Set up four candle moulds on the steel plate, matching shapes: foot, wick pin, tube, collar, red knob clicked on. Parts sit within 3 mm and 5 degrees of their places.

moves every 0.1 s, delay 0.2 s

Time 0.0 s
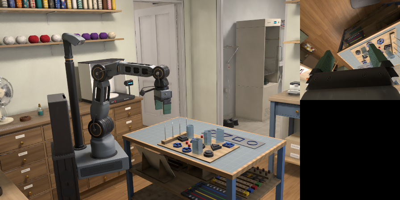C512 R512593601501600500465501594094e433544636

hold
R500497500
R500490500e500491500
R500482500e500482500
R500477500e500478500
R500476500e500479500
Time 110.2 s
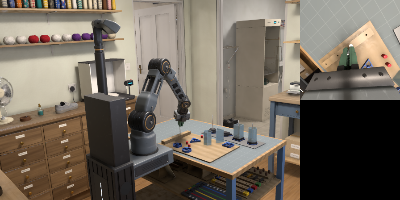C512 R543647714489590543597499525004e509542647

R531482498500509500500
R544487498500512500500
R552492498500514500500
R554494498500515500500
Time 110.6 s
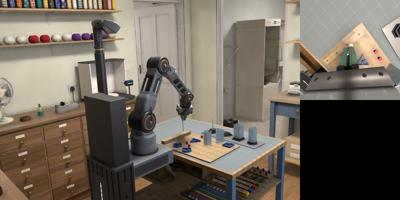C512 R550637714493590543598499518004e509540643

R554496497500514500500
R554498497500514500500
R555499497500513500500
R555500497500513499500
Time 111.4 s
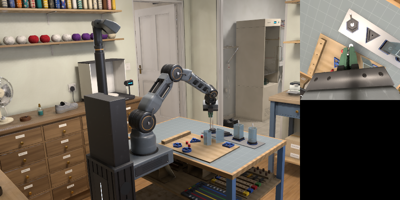C512 R596634711509590543598500479004e528552646

R534512498500507499500
R520514499500505499500
R509510501
R503506501
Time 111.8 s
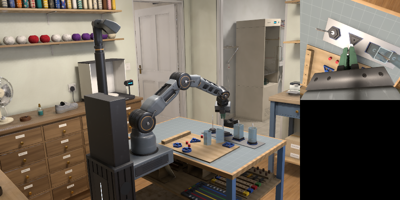C512 R615638709515590542594500466004e539564647

hold
hold
hold
hold
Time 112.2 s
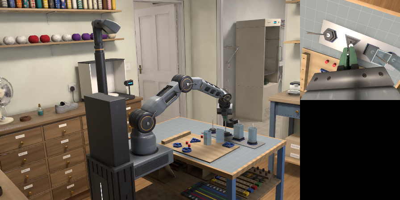C512 R617641709516589542593500464004e540567648

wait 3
R502501504
R503501508499500500500
R503503509
R503503506
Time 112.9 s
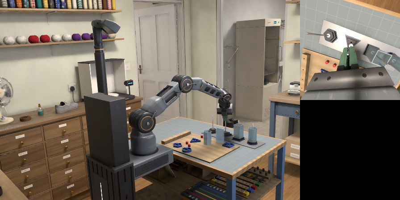C512 R618642710516590541593500464004e541568648

R502504502
R501504501
R500507500
R499508500
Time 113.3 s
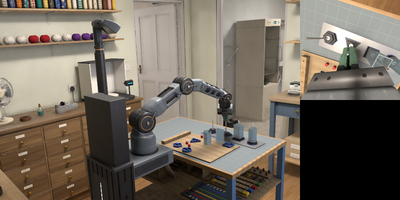C512 R619643713516590541593500464004e542571650

R500510500
R500509500
R500507500
R500505500
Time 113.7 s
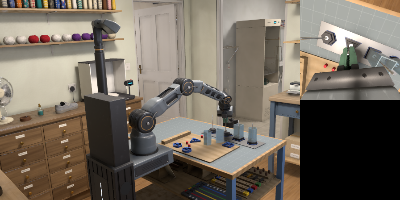C512 R619647713516590541593500464004e542572651

hold
hold
R500501500500500500513
hold
hold
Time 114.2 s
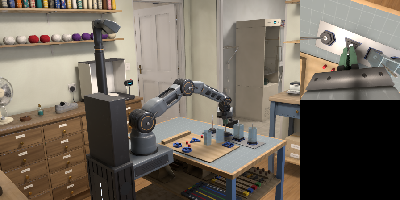C512 R619648713516590541593500464004e543573651

hold
hold
hold
hold
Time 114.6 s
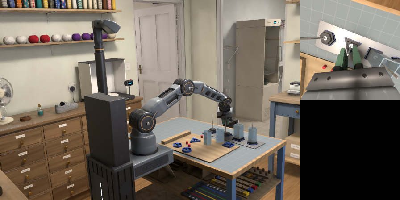C512 R619649713516590541593500464017e543573651

hold
R500490499
R500480498500500500540
R496475494501499500540
R492475488502499500540
R487482477504498499540
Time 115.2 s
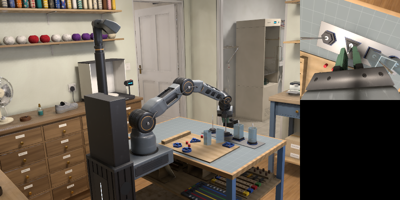C512 R619645712516590541593500464017e542571650

R482490469505497498539
R479499463506497498500
R478506463507497498500
R480513466506497498500
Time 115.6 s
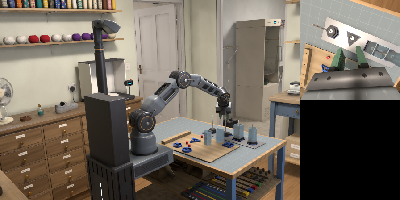C512 R613637703516587546594500467037e537559643

R483518471504497498500
R489519482502498499500
R495517492501499500500
R499512498
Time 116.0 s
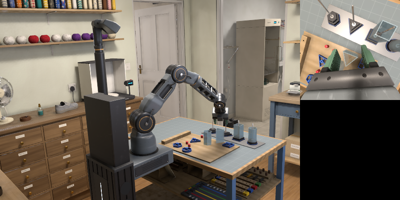C512 R605642689517582554595499470058e532551635

hold
R500501500
hold
hold
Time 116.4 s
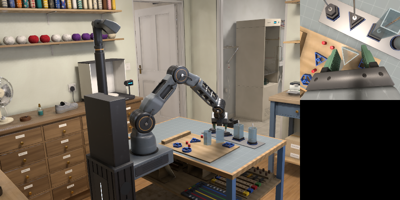C512 R604647687517582555596500471058e534552635

R500508501
R501515501500501500500
R501518500
R500516500
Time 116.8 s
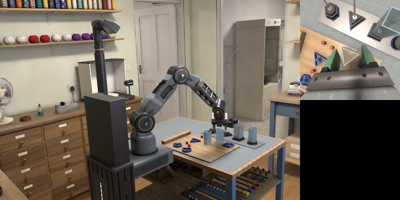C512 R604649687517582555596500471058e534553635

R500509500
R500504500
hold
hold
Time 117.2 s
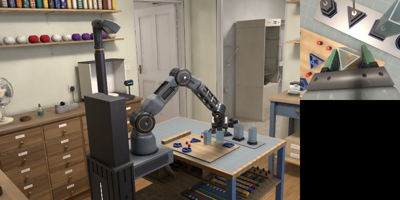C512 R604654687517582555596500470058e537556636

hold
R500499500500500500486
hold
hold
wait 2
